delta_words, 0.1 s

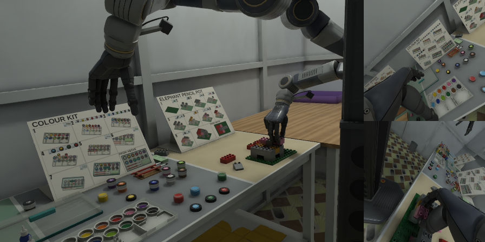R 369 341 1095, 0 100 0, -76 0 -65, 26, tips 15 27 124, 24 68 125, 7 68 125, -10 43 56, -22 41 51. L -148 92 629, 0 100 0, 66 0 -75, 96, tips 15 12 123, 21 -106 124, 4 -106 125, -13 -107 122, -28 -104 102. Base. Camera 422, -2 21 98, 100 9 0

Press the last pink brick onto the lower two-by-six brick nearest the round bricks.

R left 3 down 2 away 2 tipaway 0 close 15t502526491i498486496m499485494r500500500l501499501 L right 0t500500500 B500500500
